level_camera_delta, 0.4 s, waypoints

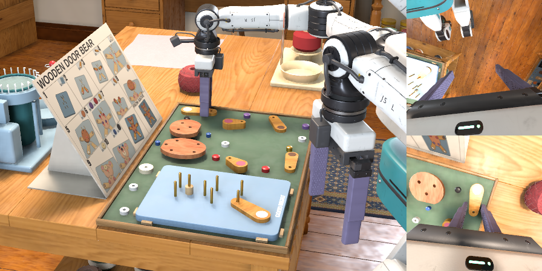R 13 776 1694, -1 100 0, 13 0 99, 42. L 208 581 887, 0 100 0, 21 0 -98, 128. Camera 1601, 0 45 89, 100 -1 0

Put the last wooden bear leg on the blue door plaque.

R501503500500500500460 L500500500
